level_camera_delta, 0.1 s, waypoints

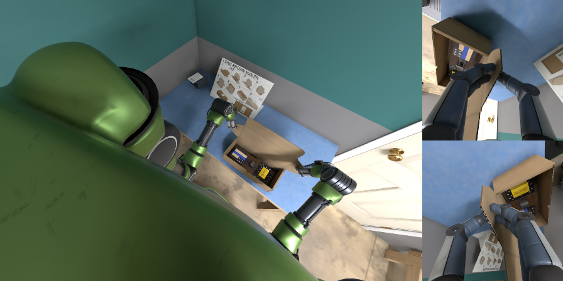R 469 728 186, -19 93 30, -90 -4 -44, 0, tips 0 -9 144, 12 3 145, -12 10 146. L 139 729 455, 34 93 -13, 25 4 97, 0, tips 0 9 144, 12 -3 144, -12 -9 146. Base. Camera 1778, 0 90 43, 100 0 0

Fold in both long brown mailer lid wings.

R482500485498509503500t500517491i500489494m500483491 L489501480497491501500t500483491i500510495m500517492 B500500500
